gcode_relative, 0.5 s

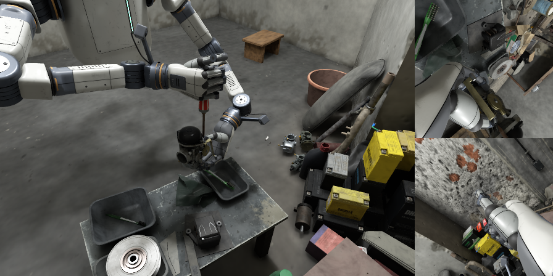R 429 148 634, 7 100 -4, 100 -7 1, 0, tips 66 95 80, 22 43 72, 5 42 73, -11 38 70, -29 46 74. L 434 64 403, 17 -95 26, -24 21 95, 51, tips 12 -12 125, 23 -69 125, 5 -86 126, -17 -84 121, -26 -74 109. Camera 901 -217 916, -64 42 -64, 56 83 -2

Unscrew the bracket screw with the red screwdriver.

T1 G91 G1 X50.2 Y-21.4 Z-0.1 A0.0 B-0.6 C-43.3 S0.0
T2 G91 G1 X6.1 Y2.6 Z-1.2 A0.4 B0.1 C21.2 S36.1
